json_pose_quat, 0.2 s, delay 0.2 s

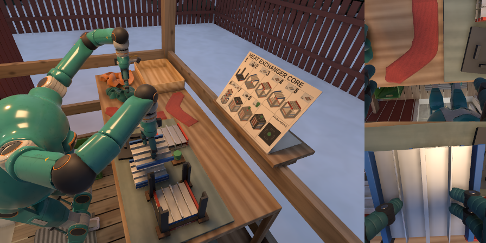R 494 -227 186, 1 0 -100, -11 99 0, 61, tips 0 -39 145, 12 40 147, -12 40 147. L 439 207 244, 0 0 -100, 0 -100 0, 126, tips 0 75 145, 12 -74 147, -12 -74 147. Camera 436 -808 770, 23 75 -61, 96 -26 4
{"right": {"position": [0.494, -0.227, 0.186], "rotation": [0.004, -0.057, 0.998, 0.000], "gripper": 0.061, "thumb": [0.000, -0.039, 0.145], "index": [0.012, 0.040, 0.147], "middle": [-0.012, 0.040, 0.147]}, "left": {"position": [0.439, 0.207, 0.244], "rotation": [0.000, 1.000, 0.000, 0.000], "gripper": 0.126, "thumb": [0.000, 0.075, 0.145], "index": [0.012, -0.074, 0.147], "middle": [-0.012, -0.074, 0.147]}}

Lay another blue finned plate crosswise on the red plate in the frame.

{"right": {"position": [0.523, -0.296, 0.196], "rotation": [0.004, -0.056, 0.998, -0.002], "gripper": 0.046, "thumb": [0.000, -0.003, 0.133], "index": [0.012, 0.010, 0.140], "middle": [-0.012, 0.011, 0.140]}}
